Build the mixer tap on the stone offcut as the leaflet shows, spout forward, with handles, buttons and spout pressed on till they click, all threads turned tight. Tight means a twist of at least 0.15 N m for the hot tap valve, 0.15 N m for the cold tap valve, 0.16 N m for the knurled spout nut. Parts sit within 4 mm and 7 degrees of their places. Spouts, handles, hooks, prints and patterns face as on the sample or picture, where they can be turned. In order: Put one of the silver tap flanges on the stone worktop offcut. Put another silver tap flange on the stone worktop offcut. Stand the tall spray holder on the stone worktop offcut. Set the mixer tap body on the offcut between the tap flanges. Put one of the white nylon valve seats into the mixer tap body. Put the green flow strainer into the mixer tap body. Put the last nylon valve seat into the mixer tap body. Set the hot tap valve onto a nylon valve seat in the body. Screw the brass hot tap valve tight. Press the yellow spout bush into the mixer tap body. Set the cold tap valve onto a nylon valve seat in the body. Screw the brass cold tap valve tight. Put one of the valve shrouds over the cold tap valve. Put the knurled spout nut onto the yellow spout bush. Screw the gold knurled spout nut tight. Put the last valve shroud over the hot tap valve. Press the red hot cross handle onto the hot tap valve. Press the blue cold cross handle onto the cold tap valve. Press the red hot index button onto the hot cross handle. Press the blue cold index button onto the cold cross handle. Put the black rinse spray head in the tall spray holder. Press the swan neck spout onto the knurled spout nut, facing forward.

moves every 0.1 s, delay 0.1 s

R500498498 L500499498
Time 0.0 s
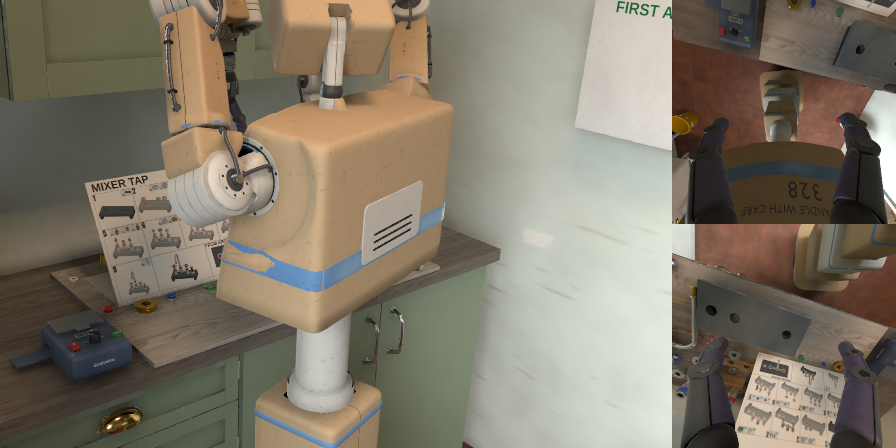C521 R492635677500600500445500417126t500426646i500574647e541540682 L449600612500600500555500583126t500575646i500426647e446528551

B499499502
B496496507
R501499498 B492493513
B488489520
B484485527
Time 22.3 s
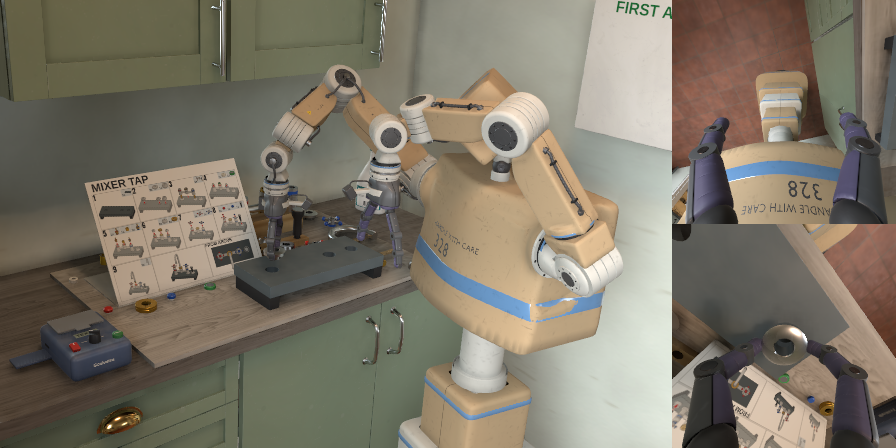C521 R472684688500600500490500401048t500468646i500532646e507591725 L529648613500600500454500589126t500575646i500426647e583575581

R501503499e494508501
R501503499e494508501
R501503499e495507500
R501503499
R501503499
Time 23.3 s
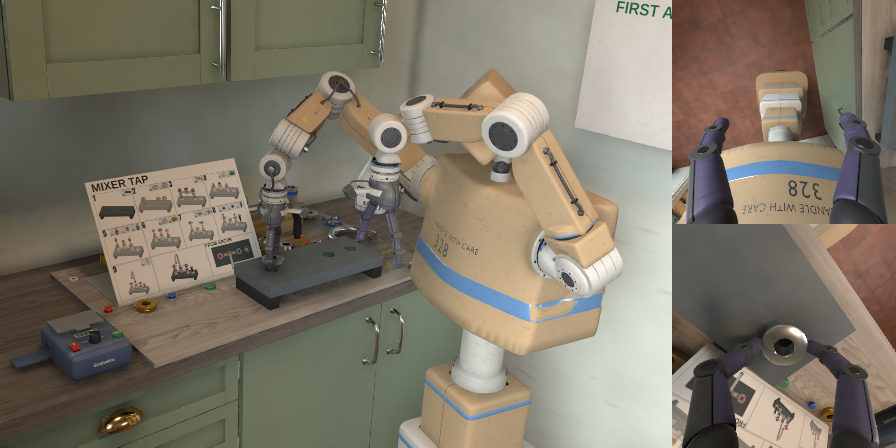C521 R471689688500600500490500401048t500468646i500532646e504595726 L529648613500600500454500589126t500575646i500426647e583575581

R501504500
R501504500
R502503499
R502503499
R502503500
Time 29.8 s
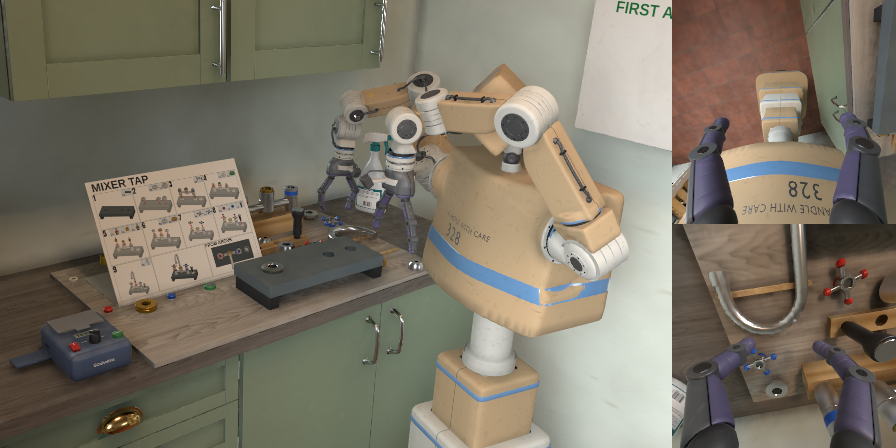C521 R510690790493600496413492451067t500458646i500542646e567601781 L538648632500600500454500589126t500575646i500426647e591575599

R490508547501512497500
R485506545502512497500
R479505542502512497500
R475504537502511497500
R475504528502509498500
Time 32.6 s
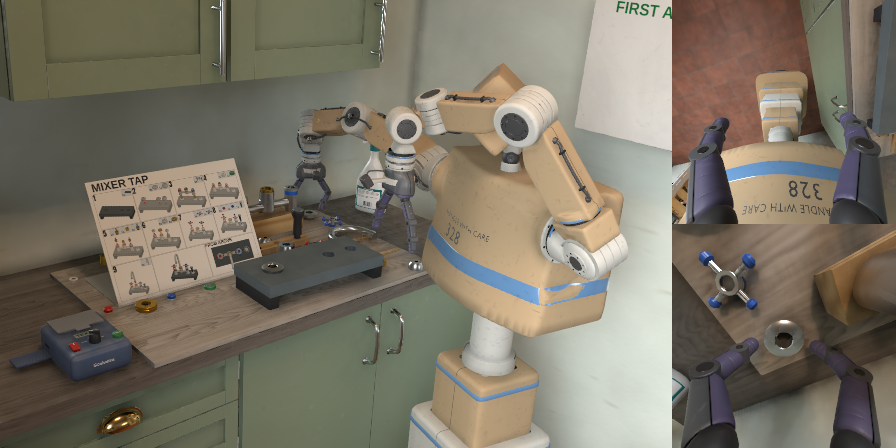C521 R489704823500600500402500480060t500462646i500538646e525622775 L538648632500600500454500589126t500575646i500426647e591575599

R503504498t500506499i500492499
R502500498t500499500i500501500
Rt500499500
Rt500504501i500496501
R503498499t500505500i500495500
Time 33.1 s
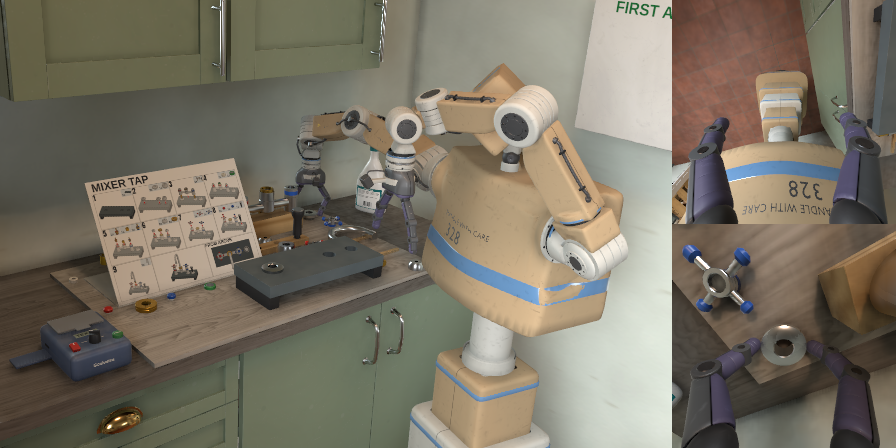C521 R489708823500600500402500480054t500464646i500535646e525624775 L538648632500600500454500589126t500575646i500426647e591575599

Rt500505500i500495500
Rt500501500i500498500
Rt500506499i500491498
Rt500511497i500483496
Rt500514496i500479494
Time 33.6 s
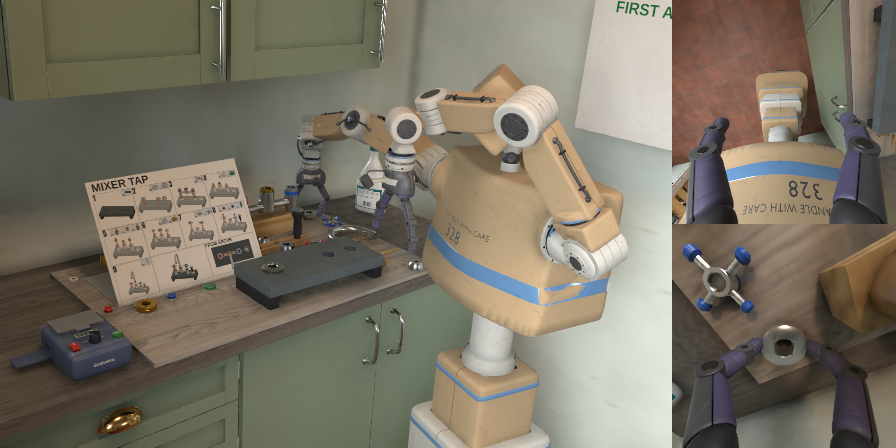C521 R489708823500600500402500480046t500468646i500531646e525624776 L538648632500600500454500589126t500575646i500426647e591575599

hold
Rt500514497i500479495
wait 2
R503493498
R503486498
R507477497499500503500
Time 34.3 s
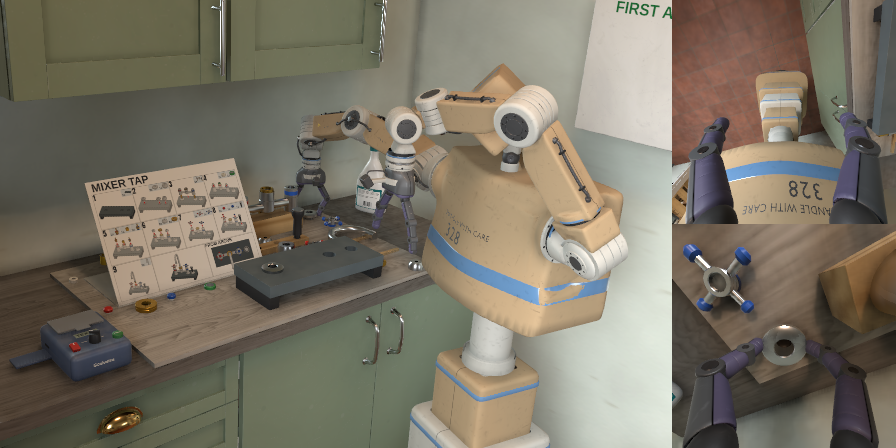C521 R490707823500600500402500480045t500469646i500531647e525624775 L538648632500600500454500589126t500575646i500426647e591575599

R512471497498500505500
R516468501498500506500
R516469506498500506500
R511477506498500505500
R506486504
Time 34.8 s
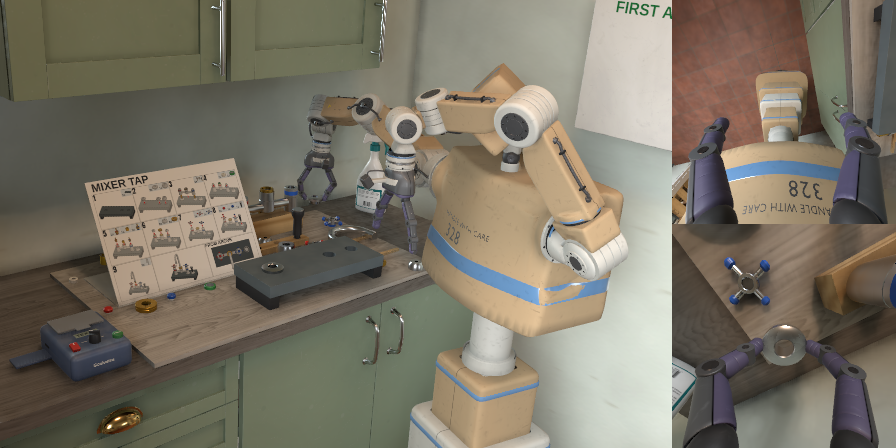C521 R494693825491600497402491481045t500469646i500531647e533617778 L538648632500600500454500589126t500575646i500426647e591575599

R503493502
hold
hold
hold
B500504500
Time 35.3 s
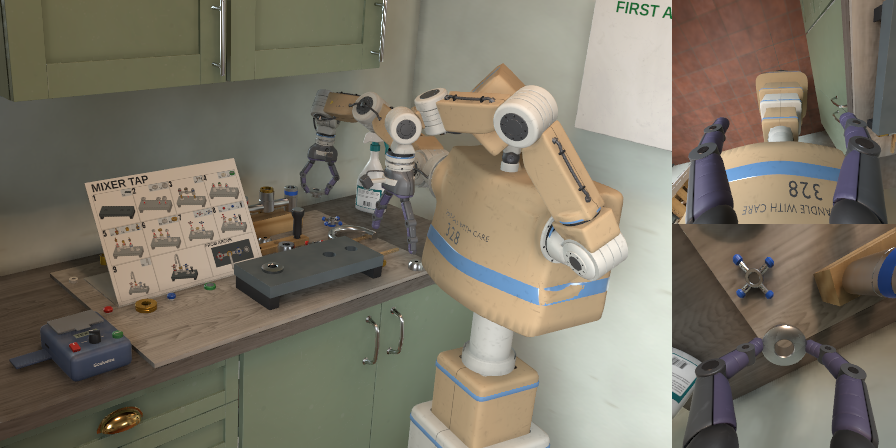C521 R495690826490599496403489481045t500469646i500531647e533616778 L538648632500600500454500589126t500575646i500426647e591575599

B501515500
B501531500
B502544500
B502551500
B502552500
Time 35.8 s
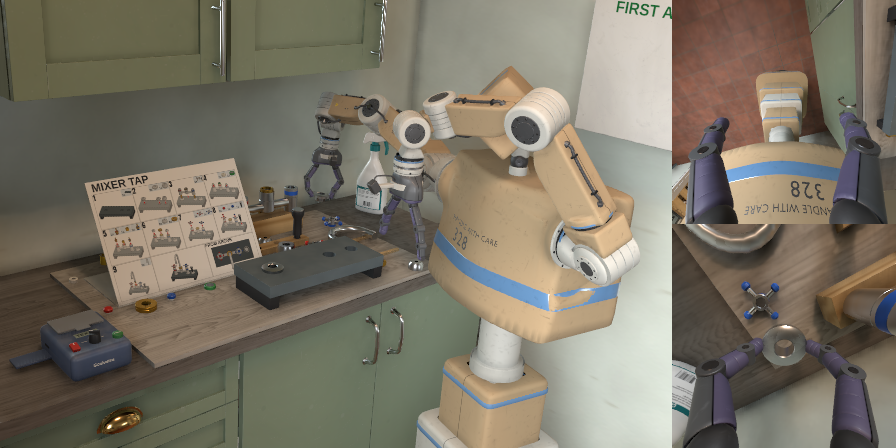C521 R500690816490599496402489481045t500469646i500531647e538615767 L543648621500600500454500589126t500575646i500426647e597574587

B502547500
B502535500
B501521500
hold
hold
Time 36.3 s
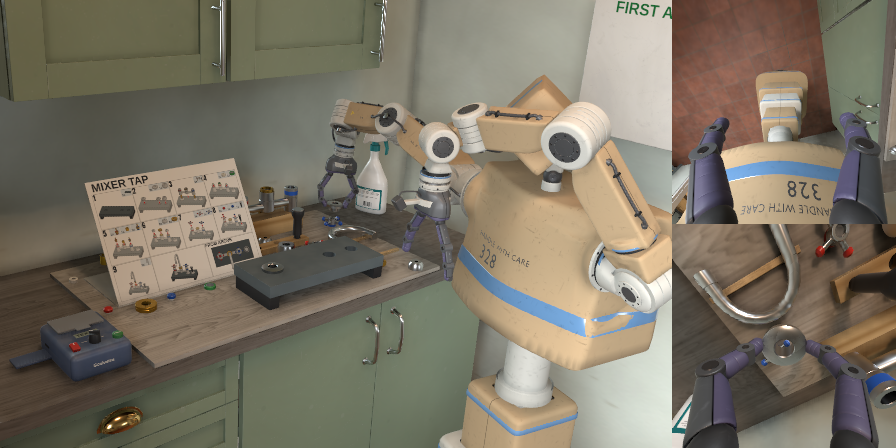C521 R509690795489599497403489481045t500469646i500531647e546617748 L552648601500600500454500589126t500575646i500426647e605575570

hold
hold
hold
hold
hold
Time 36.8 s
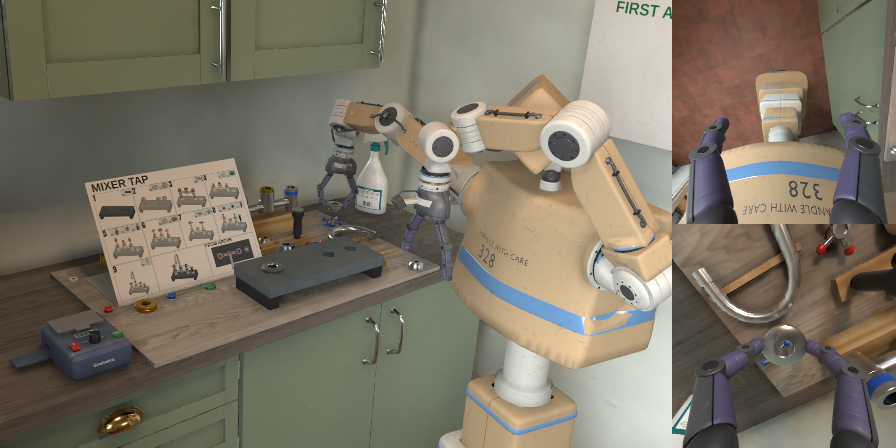C521 R509690796490599496403489481045t500469646i500531647e547616748 L552648601500600500454500589126t500575646i500426647e605575569

hold
hold
hold
R502497492500499500500
R502497484500497500500
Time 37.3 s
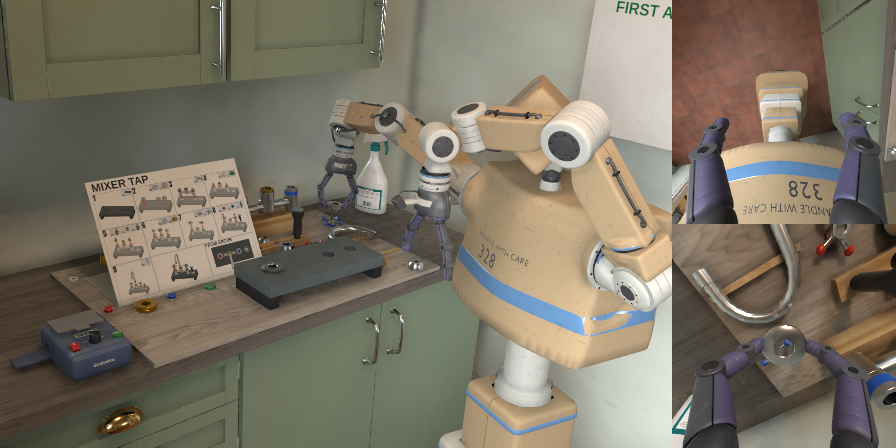C521 R509690796490599496403489481045t500469646i500531647e547616748 L552648602500600500454500589126t500575646i500426647e605575569

R501496472501493500500
R501495461502490499500e530483507
R501493453502486499500e529482504
R501493447502482499500e522482500
R500494446501480498500e512483496
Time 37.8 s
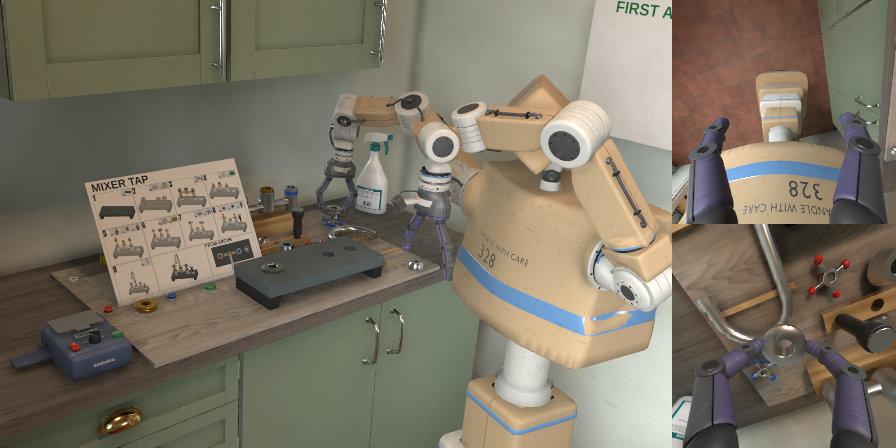C521 R508689781491600498406491466045t500469646i500531647e560608751 L552648602500600500454500589126t500575646i500426647e605575569

R499494446501478498500e504486495
R499494446501477498500
R499493446501477497500
R499492446501477497500e490489490
R499493447500477498500e488486487
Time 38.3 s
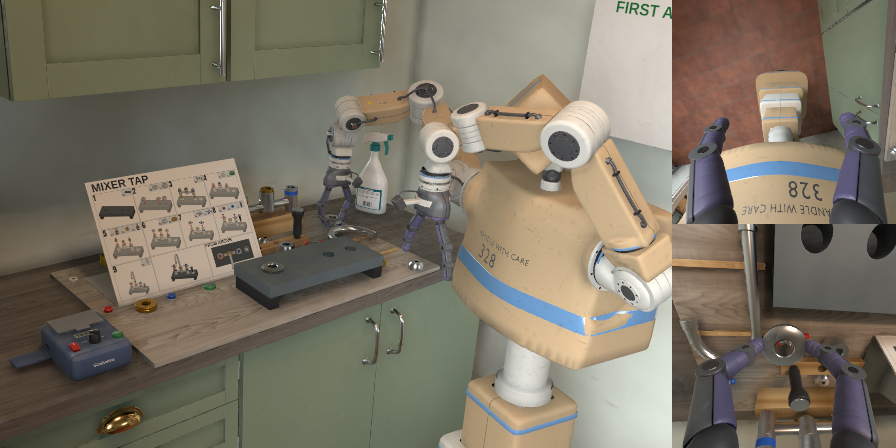C521 R507686752495600500427496432045t500469646i500531647e564601748 L552648601500600500454500589126t500575646i500426647e605575569

R500494446500478498500e485489488
R500495447499481497500e481494490
R499497451499484497500e479497490
R499499456499488498500
R500502468499492499500
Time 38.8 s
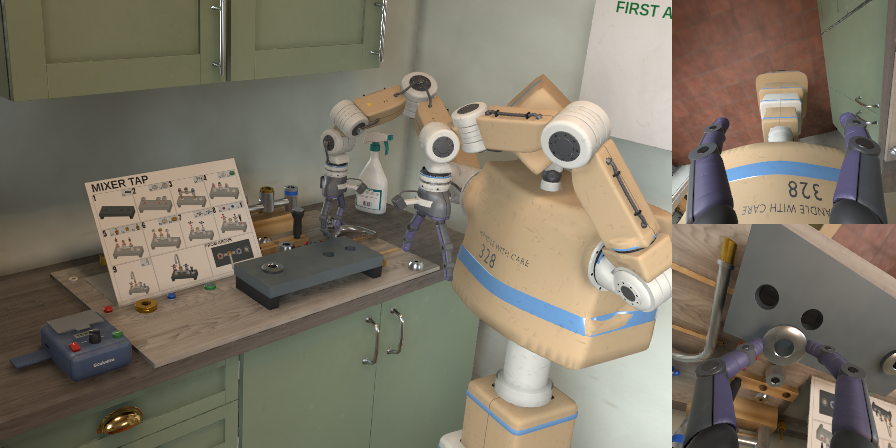C521 R506683725499600501457500410045t500469646i500531647e556595742 L552648601500600500454500589126t500575646i500426647e605575569

R501504483499496499500
R502503492498498500500
R502500497499499500500
hold
hold
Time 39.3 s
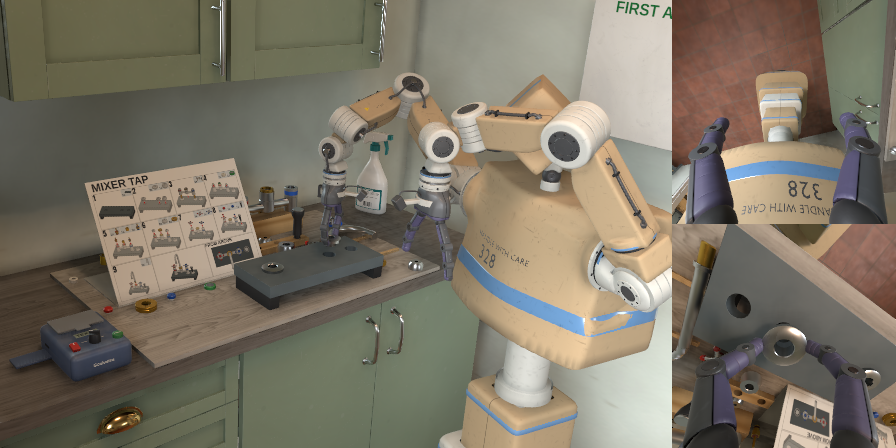C521 R506685716500600500465500406045t500469646i500531647e552596740 L552648602500600500454500589126t500575646i500426647e605575569

hold
hold
hold
R501499500
R500499500
hold
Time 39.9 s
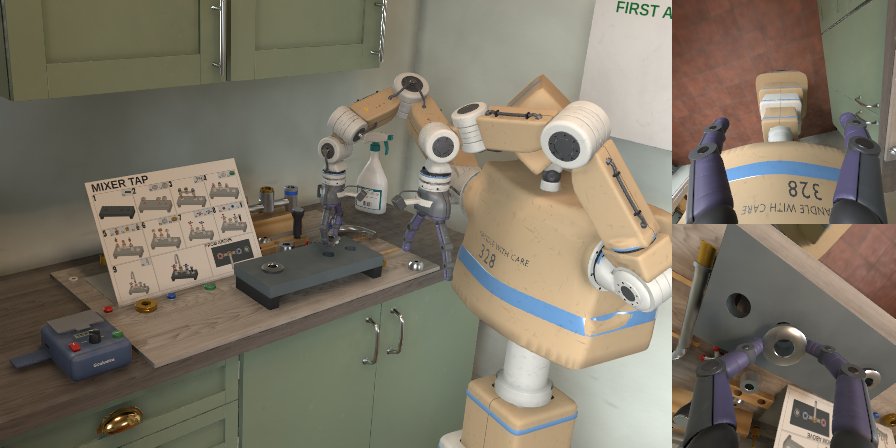C521 R506685716500600500465500406045t500469646i500531647e551596740 L552648601500600500454500589126t500575646i500426647e605575569

R502498500
R502498500
hold
R502500499
R502502499
R502503500
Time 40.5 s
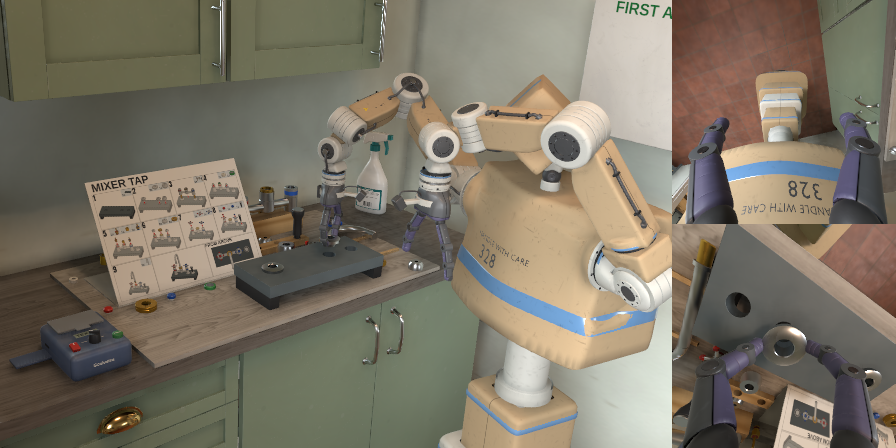C521 R506685716500600500465500406045t500469646i500531647e551596740 L552648601500600500454500589126t500575646i500426647e605575569

R502504500
R502504500
R502503500
R501503500
R501503499
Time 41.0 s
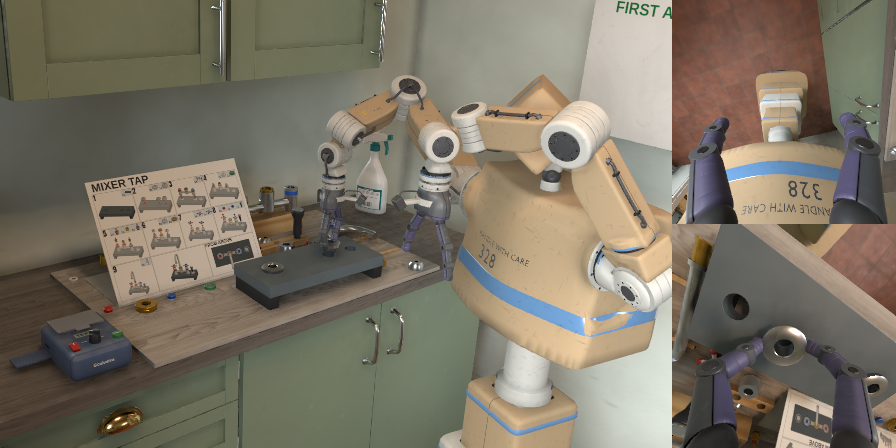C521 R506688716500600500465500406045t500469646i500531647e550597741 L552648601500600500454500589126t500575646i500426647e605575569

R502503499
R502503499
R502503500
R502504500
R501503500
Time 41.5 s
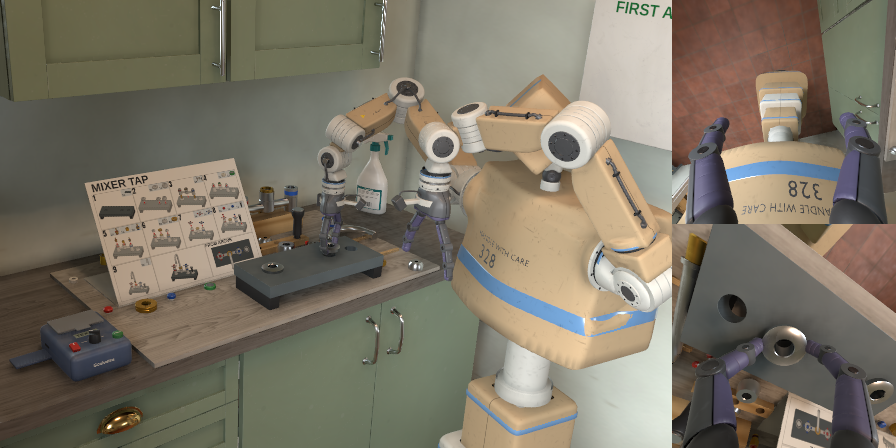C521 R506691716500600500465500406045t500469646i500531647e549599741 L552648601500600500454500589126t500575646i500426647e605575569

R501503500
R502503499
R502503499
hold
hold
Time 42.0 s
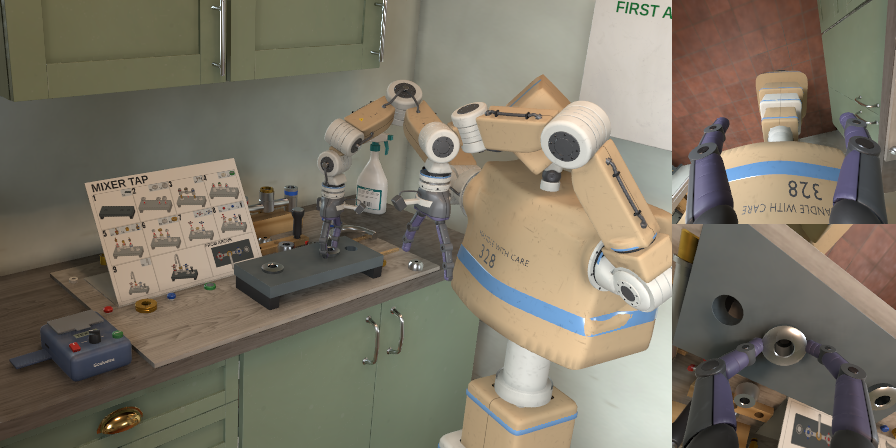C521 R506694716500600500465500406045t500469646i500531646e548601742 L552648601500600500454500589126t500575646i500426647e605575569

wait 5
Rt500513497i500480494
Rt500506499i500490498
Rt500499500i500500501
Rt500498500i500502500
Rt500497500i500505500
Rt500494500i500508500
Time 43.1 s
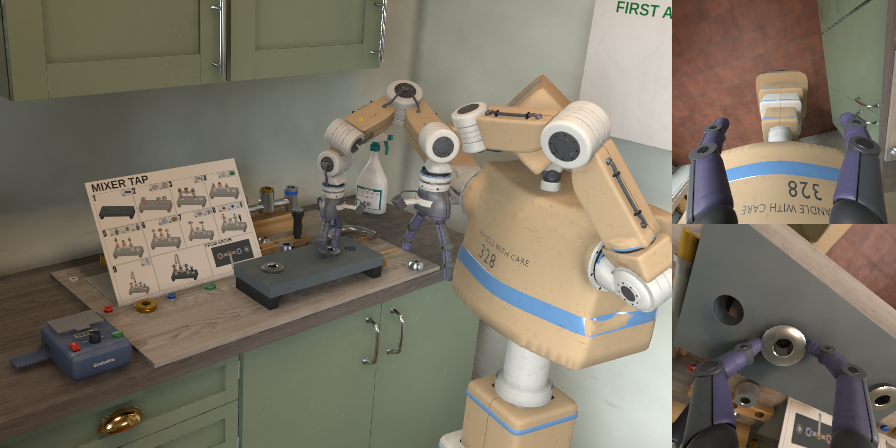C521 R506694716500600500465500406048t500466646i500532647e549601742 L552648601500600500454500589126t500575646i500426647e605575569

Ri500508500
Rt500497500i500508500
hold
R502495500i500504500
R502489500t500498500i500504500
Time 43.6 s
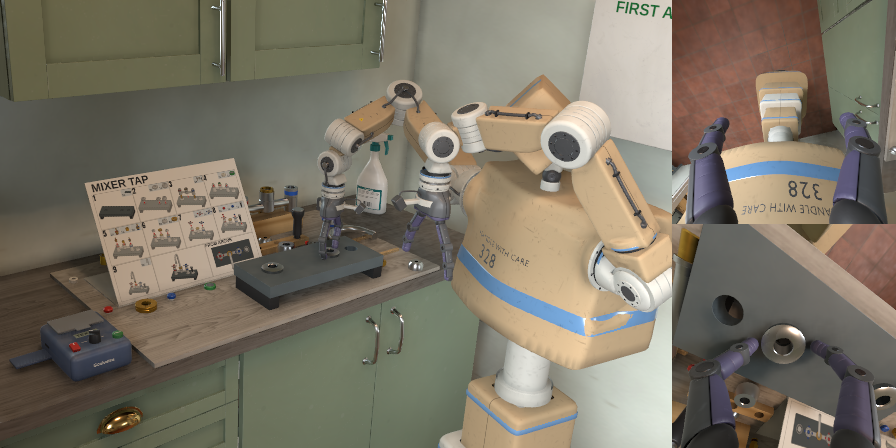C521 R506694716500600500465500406062t500461646i500540646e548601742 L552648601500600500454500589126t500575646i500426647e605575569

R498481503500502500500t500496500
R493475507499504500500i500501500
R485476517499507500500
R475483528499512500500i500499500
R469493535500515500500
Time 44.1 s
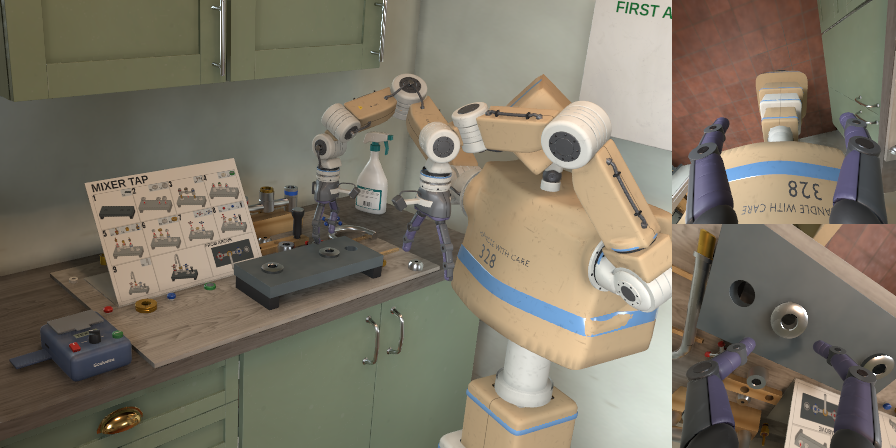C521 R501684722500600499457499410068t500458646i500543646e550596740 L552648601500600500454500589126t500575646i500426647e605575569

R469501537500516500500
R470508537500516501500
R470514535501516501500
R472519530502515501500
R476523526502512501500
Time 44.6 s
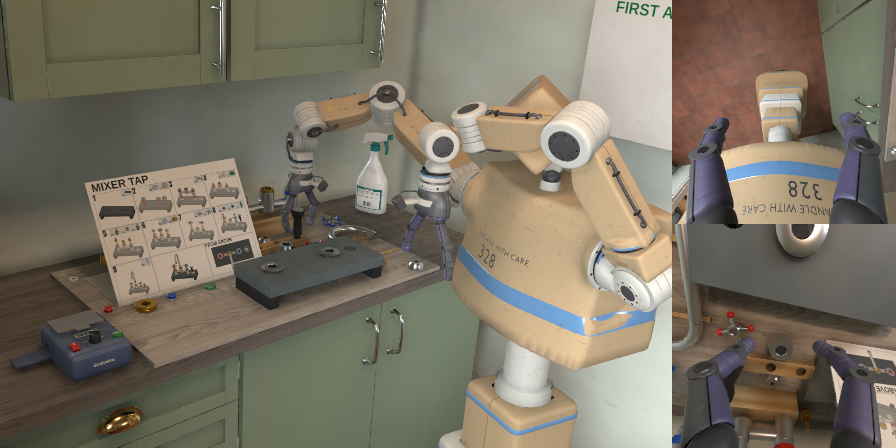C521 R483687741500600498433499426068t500458646i500542646e539600734 L552648602500600500454500589126t500575646i500426647e605575569

R484522518502508501500
R493516509501505501500
R499509503
hold
hold
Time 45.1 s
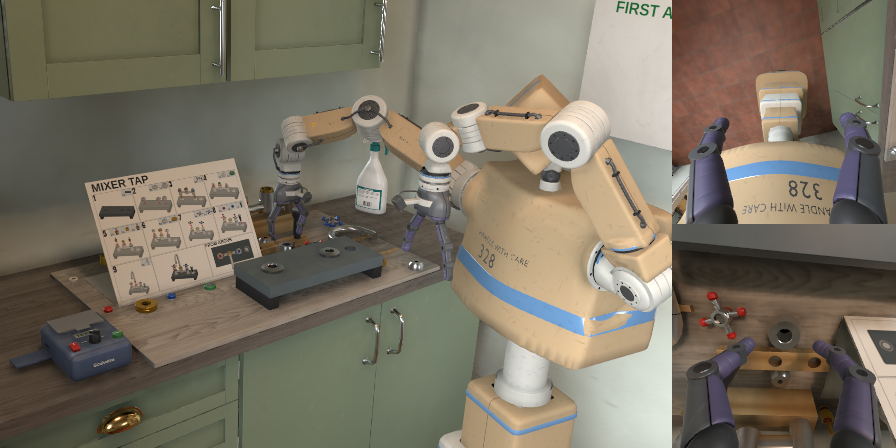C521 R476697747500600499425499434068t500457646i500542646e529609731 L552648601500600500454500589126t500575646i500426647e605575569

hold
R501504499
R501509499t500505500i500495500
R502515499
R502517499t500502500i500497500
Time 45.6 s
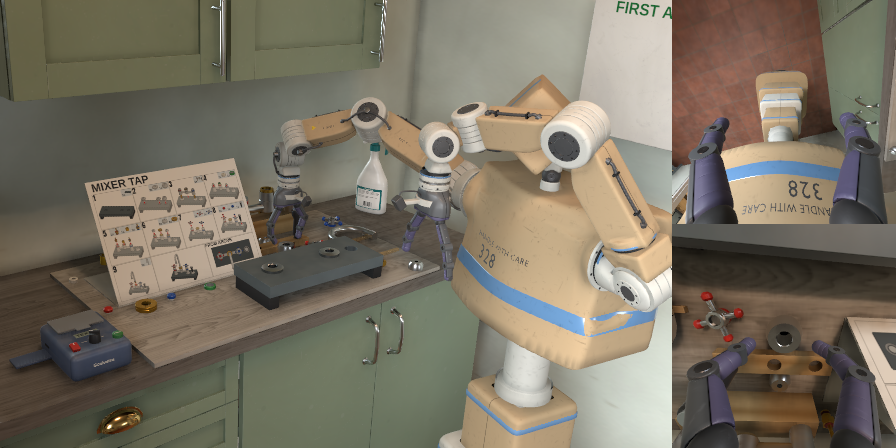C521 R476700747500600499425499434063t500460646i500540646e529610731 L552648601500600500454500589126t500575646i500426647e605575569

R502515500t500506499i500490499
R502511500t500503500i500496500
R502504499t500509499i500489499
Rt500498501i500503501
Rt500496500
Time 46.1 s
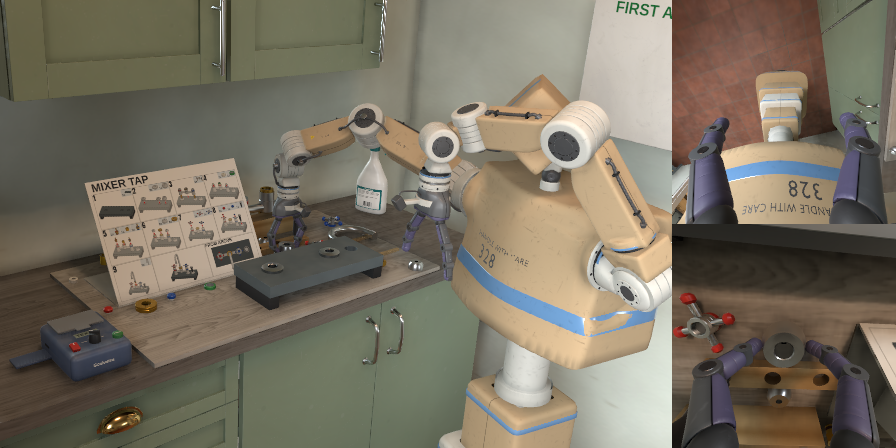C521 R476707747500600500425500434048t500467646i500532646e528614732 L552648601500600500454500589126t500575646i500426647e605575569

Rt500502500i500498500
Rt500510499i500487498
Rt500515497i500480495
Rt500501500i500498500
Rt500506499i500491498
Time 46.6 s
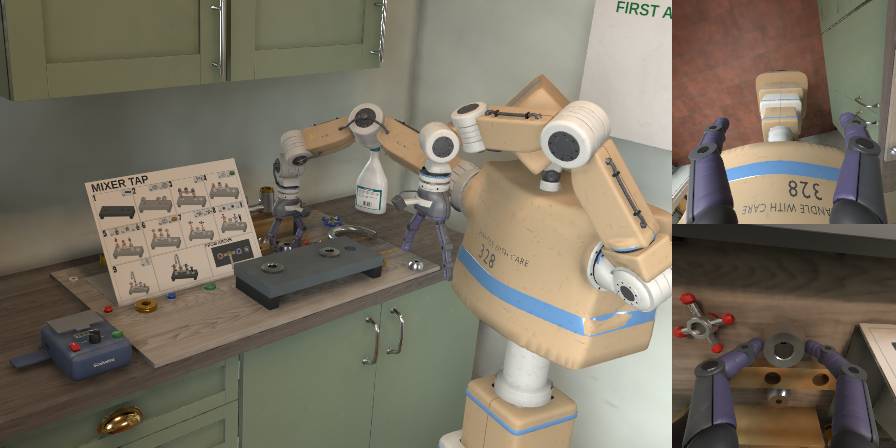C521 R476707747500600499425499434047t500467646i500531646e528614732 L552648601500600500454500589126t500575646i500426647e605575569

Rt500511497i500483496
Rt500514497i500480495
Rt500514497i500479495
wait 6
R503492499
R504485499
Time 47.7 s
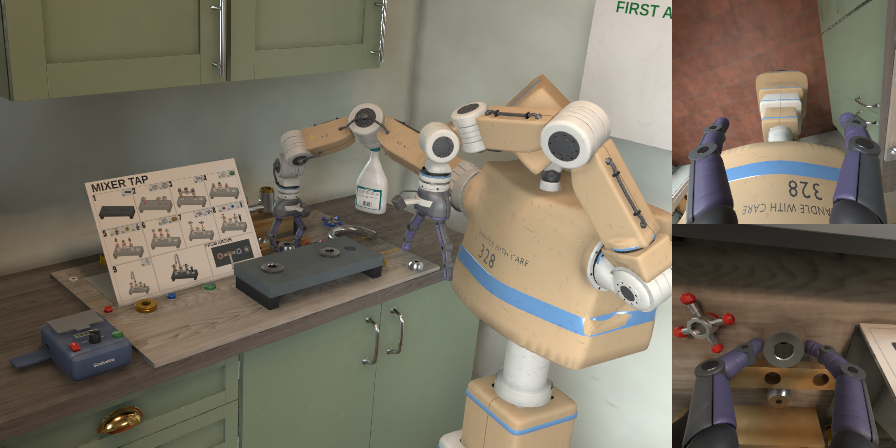C521 R476706747500600499425499434045t500468646i500530646e528614732 L552648601500600500454500589126t500575646i500426647e605575569

R508475497500496500500
R514467494500492500500
R523463489500488500500
R532463486500484499500
R537466485500482499500e532474509
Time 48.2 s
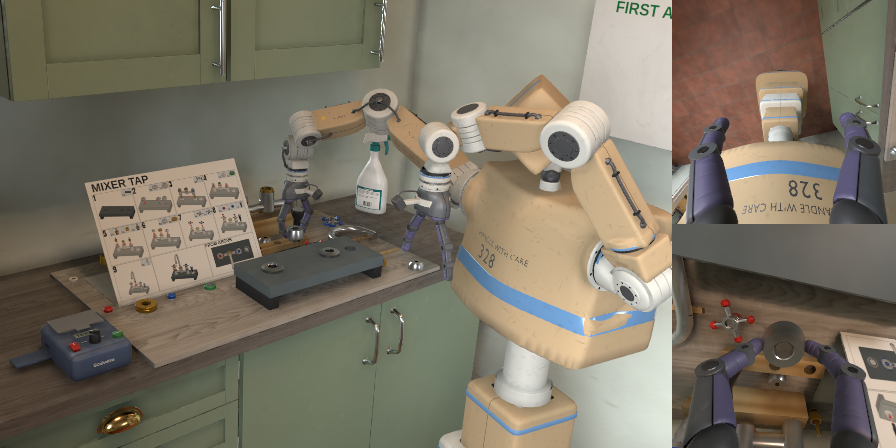C521 R483692744499600499435499424045t500468646i500530646e535606735 L552648601500600500454500589126t500575646i500426647e605575569

R540469483500480500500e535475508
R542473481500479499500
R542477481500479499500
R545483480500480499500
R545491480500482499500
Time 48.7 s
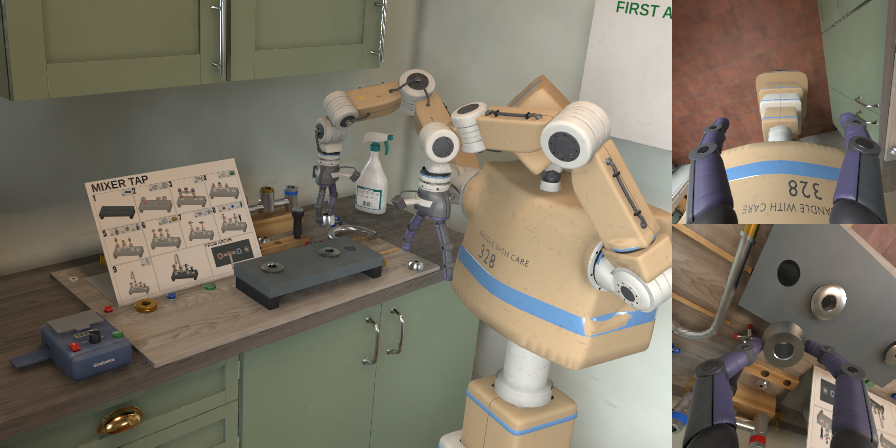C521 R504678735499600500467499405045t500468646i500530646e556593740 L552648601500600500454500589126t500575646i500426647e605575569

R540502482500485499500
R533511485500488499500
R521514491500492499500
R510511496500496499500
R504506498
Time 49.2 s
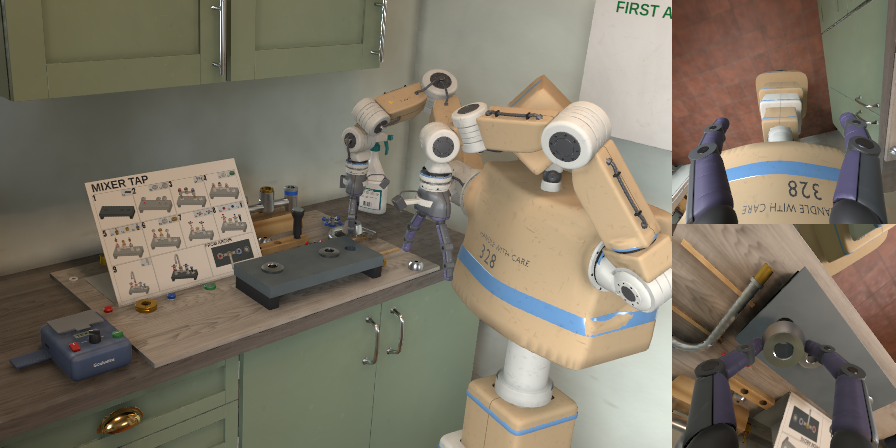C521 R520682728499600500489500401045t500468646i500530646e570593745 L552648601500600500454500589126t500575646i500426647e605575569

hold
hold
hold
R501499499
R501501500
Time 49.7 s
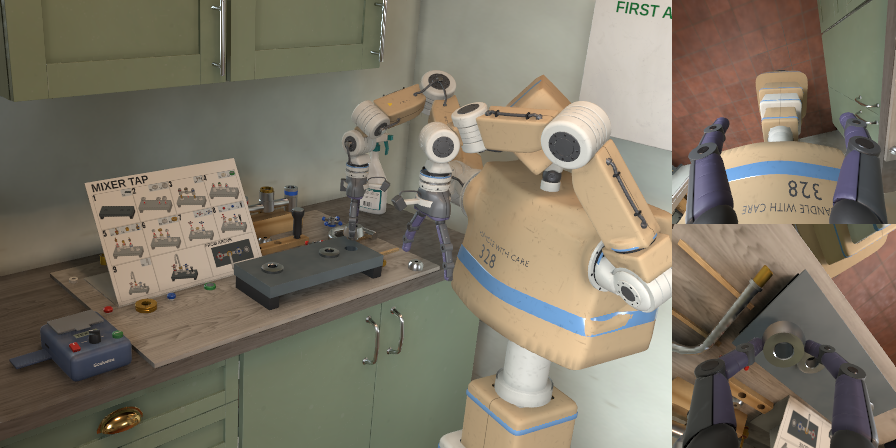C521 R521683728500600500490500401045t500468646i500530646e569594745 L552648601500600500454500589126t500575646i500426647e605575569

R501503500
R501503500
R501504499
R501504499
R501504499
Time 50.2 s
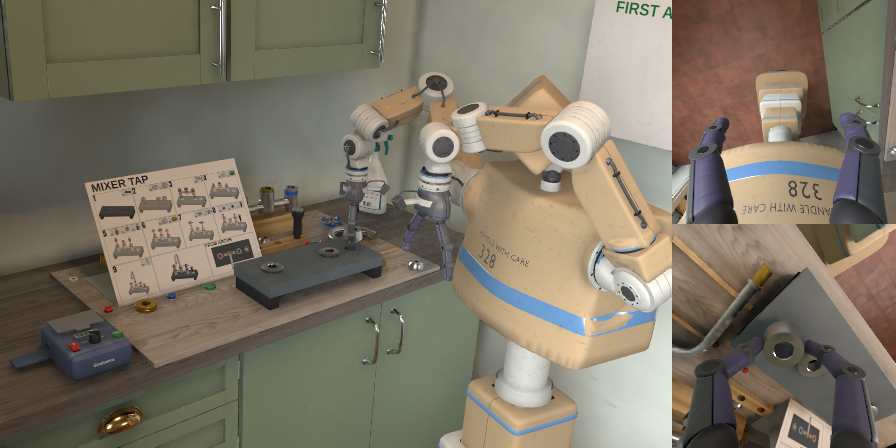C521 R520686728500600500489500401045t500468646i500530646e568595746 L552648601500600500454500589126t500575646i500426647e605575569

R501503500
R502503500
R502504500
R501504499
R501503499
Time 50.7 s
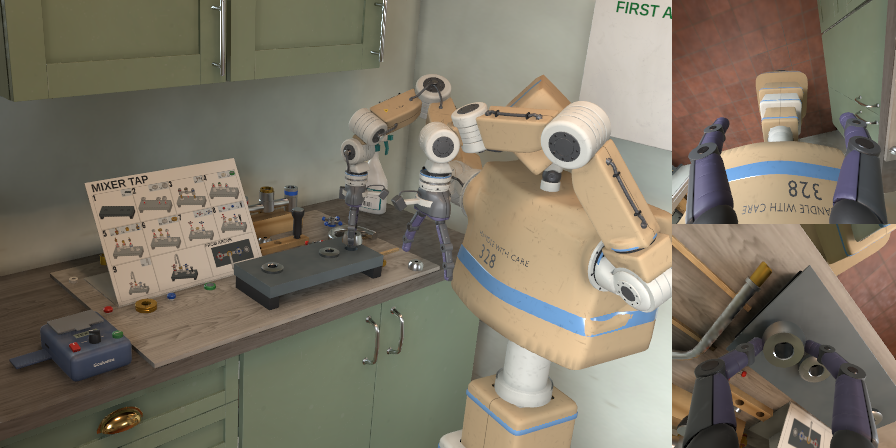C521 R520689728500600500490500401045t500468646i500530646e567597747 L552648601500600500454500589126t500575646i500426647e605575569

R502504499
R502504499
R502504500
R501503500
R501503499
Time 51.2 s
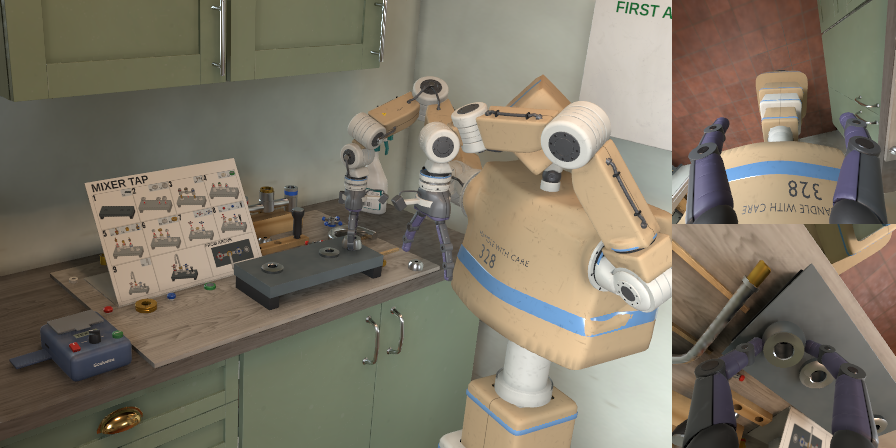C521 R520692728500600500490500401045t500469646i500530647e566598747 L552648601500600500454500589126t500575646i500426647e605575569

R501504499
hold
R502500500
R502498500
hold
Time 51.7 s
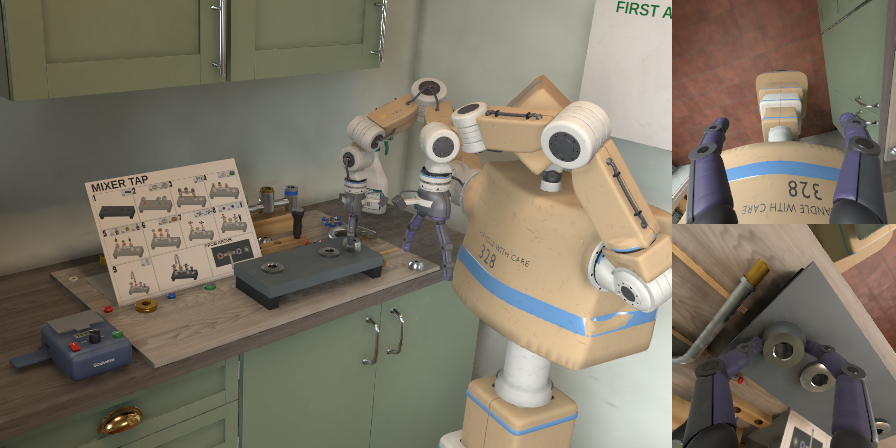C521 R520693728500600500489500401045t500468646i500530646e565599748 L552648601500600500454500589126t500575646i500426647e605575569

R501499499
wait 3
Rt500509498i500488497
R502499500t500501500i500498500
Rt500498500i500502500
Rt500496500i500503500
Rt500495500i500506500
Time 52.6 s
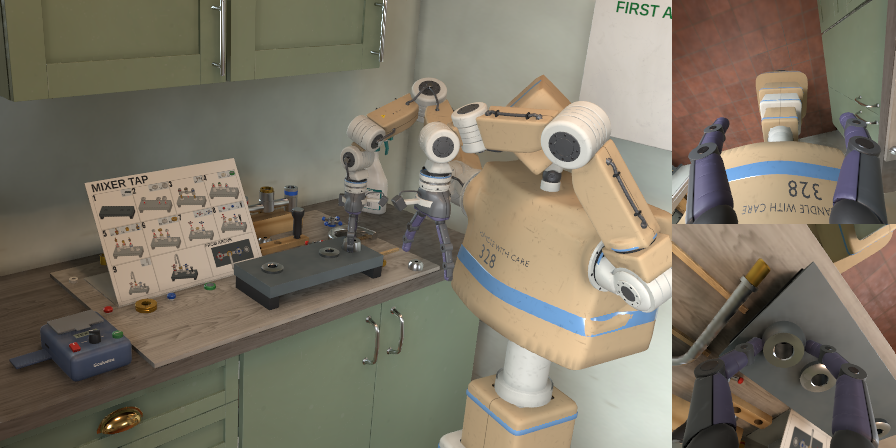C521 R520693728500600500490500401048t500467646i500531647e565599748 L552648601500600500454500589126t500575646i500426647e605575569

hold
Rt500498500
hold
R501496499
R501491499
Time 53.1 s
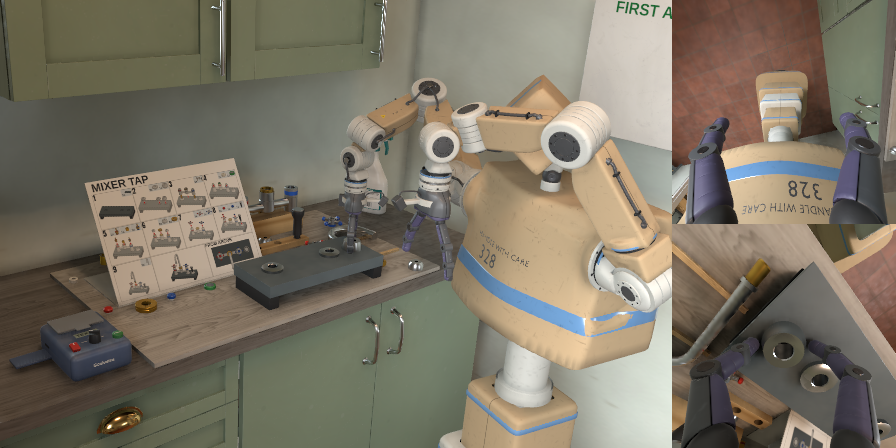C521 R520693728500600500490500401058t500462646i500537647e565599748 L552648601500600500454500589126t500575646i500426647e605575569

R502484501t500501500i500499500
R501475505500499499500
R500470514501499496500
R497471528503499492500
R496477539504498488500e474481477
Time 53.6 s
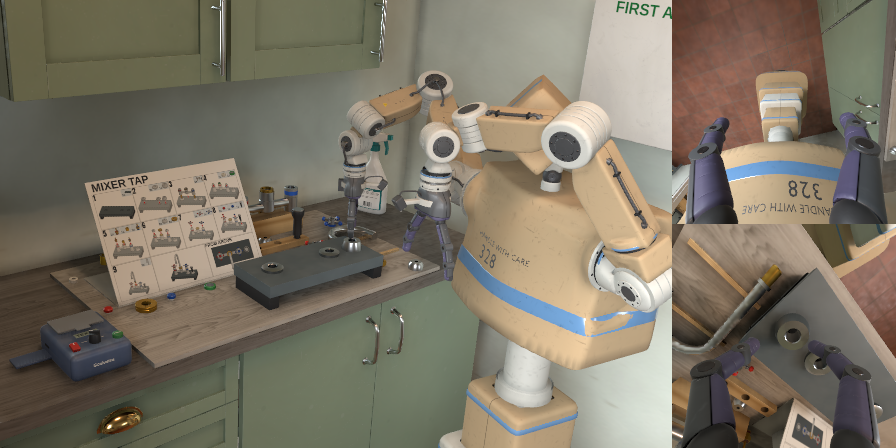C521 R520682733504600501491502400057t500463646i500536647e568594745 L552648601500600500454500589126t500575646i500426647e605575569

R495482545505498485500e460480468
R494485547506498484500e448488464
R495487548507497483500
R496490547506497483500
R496492550506498483500
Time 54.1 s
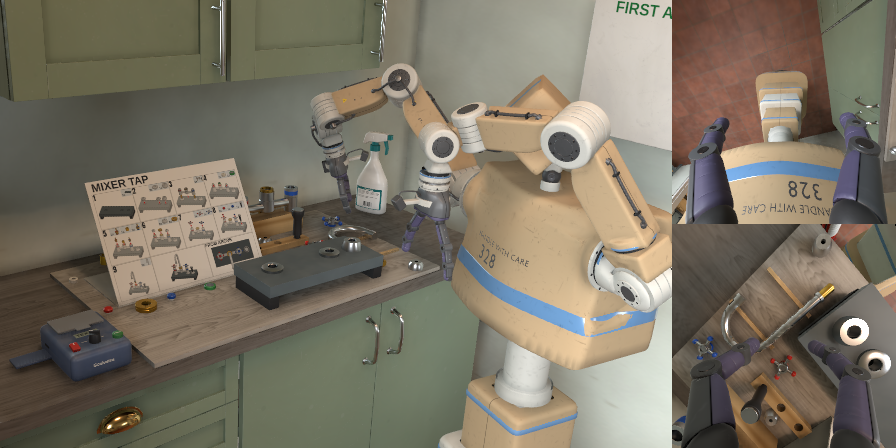C521 R517674758533594511497512401056t500463646i500536647e546588729 L552648601500600500454500589126t500575646i500426647e605575569

R495494548506498486500
R495496544505498489500
R498496537504498491500
R501497526
R502498514502499498500
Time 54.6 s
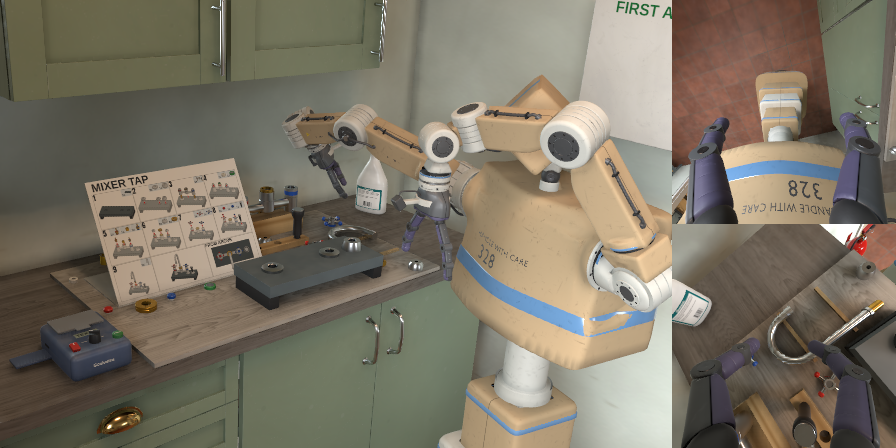C521 R514672781553583519504520402056t500463646i500536647e520612719 L552648602500600500454500589126t500575646i500426647e606575569

R503498505
hold
hold
R502499500
hold
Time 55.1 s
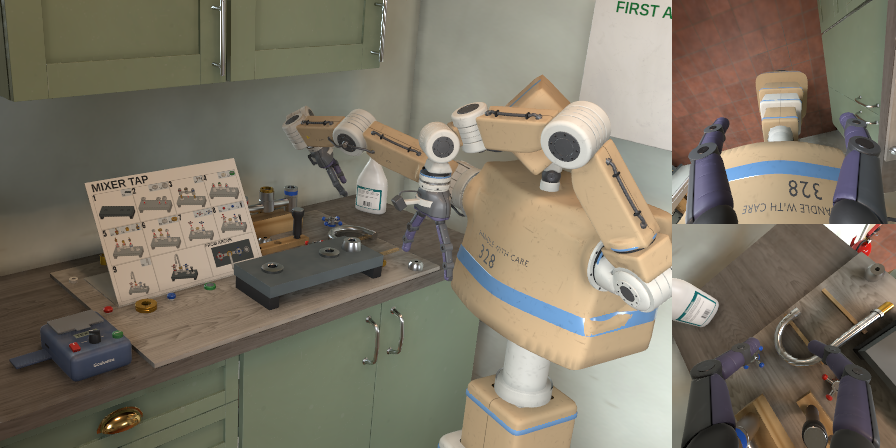C521 R514672783553582520505521402056t500463646i500536647e519616720 L552648601500600500454500589126t500575646i500426647e605575569

hold
B501499500
B507497500
B517493500
B526488500
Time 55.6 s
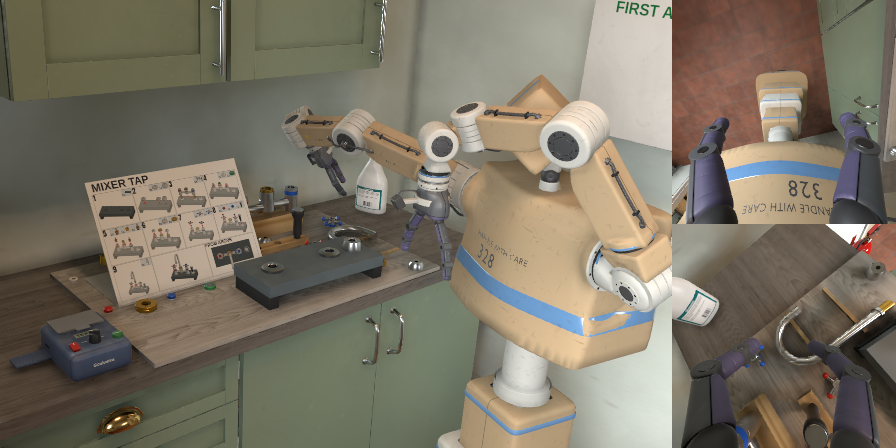C521 R512672783553582520504521402056t500463646i500536647e518616720 L551648601500600500454500589126t500575646i500426647e604575569

B533484500
B538482500
B540482500
B541481500
R504497498 B538482500
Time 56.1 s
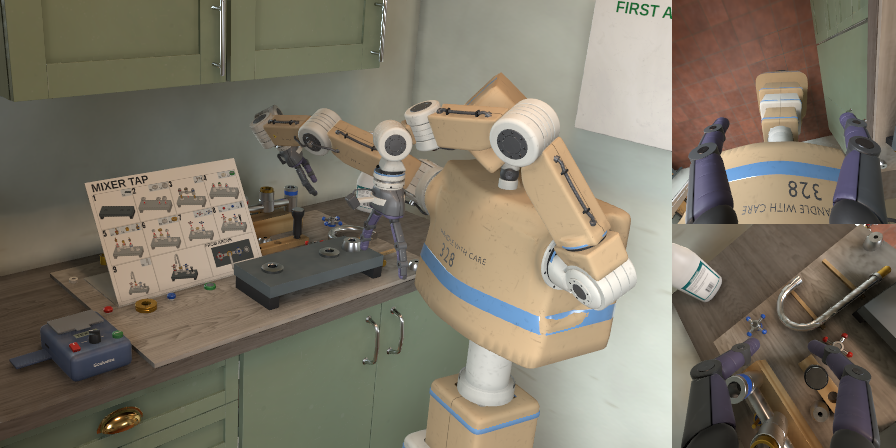C521 R490672782553582520505521402056t500463646i500536647e498617720 L528648601500600500454500589126t500575646i500426647e584575568

B533485500
B527488500
B518492500
hold
hold
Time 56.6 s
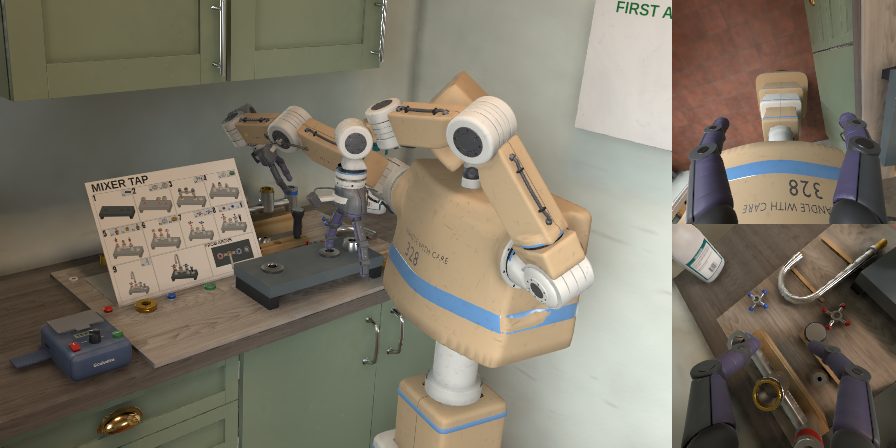C521 R474672782554582520504521402056t500463646i500536647e481616719 L512648600500600500454500589126t500575646i500426647e567575567

hold
hold
hold
hold
hold
